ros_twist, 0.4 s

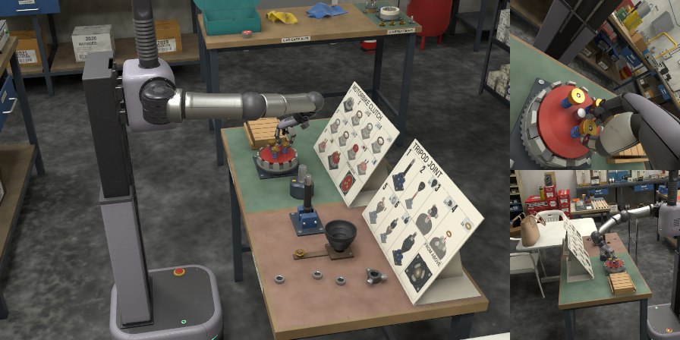R 502 17 94, -1 0 -100, -85 53 1, 16, tips 10 24 104, 20 53 105, 4 54 105, -8 36 47. Base. Camera 97 -1825 1123, 13 85 -52, 99 -17 -2

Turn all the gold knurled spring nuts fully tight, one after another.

twist: {linear: {x: 0.000, y: 0.000, z: -0.001}, angular: {x: -0.01, y: 0.00, z: -0.05}}
gripper: {position: 0.002}
thumb: {thumb_x: 0.006, thumb_y: 0.001, thumb_z: -0.002}
index: {index_x: -0.002, index_y: -0.003, index_z: -0.001}
middle: {middle_x: 0.000, middle_y: 0.000, middle_z: 0.000}
ring: {ring_x: 0.000, ring_y: 0.000, ring_z: 0.000}
cmd_vel: {linear: {x: 0.000, y: 0.000}, angular: {z: 0.000}}
